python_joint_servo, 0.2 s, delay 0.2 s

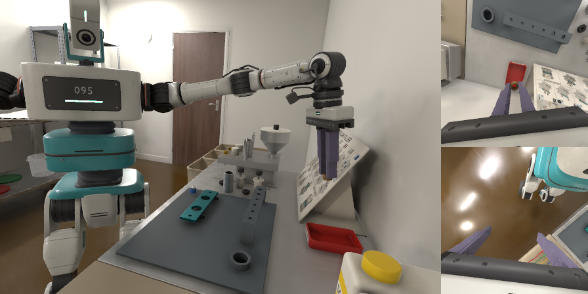R joints 144 55 -105 112 129 -106 58, 330 -252 348, 0 0 -100, 0 100 0, 128. L joints 115 58 -113 49 -86 91 -114, 524 607 210, 8 14 -99, -97 22 -4, 21. Torso joints 353. Base. Camera 952 153 394, -91 34 -24, 33 94 6
right.servo_j([2.509, 0.968, -1.832, 1.952, 2.256, -1.858, 1.016])
right.gripper.move(0.128)
left.servo_j([2.004, 1.015, -1.979, 0.862, -1.507, 1.587, -1.985])
left.gripper.move(0.021)
torso.move(0.353)
base.move(0.000, 0.000, 0.000)

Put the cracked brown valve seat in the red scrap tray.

right.servo_j([2.510, 0.967, -1.832, 1.949, 2.258, -1.860, 1.016])
left.servo_j([1.820, 1.082, -2.054, 0.954, -1.500, 1.291, -1.977])
left.gripper.move(0.000)
torso.move(0.352)
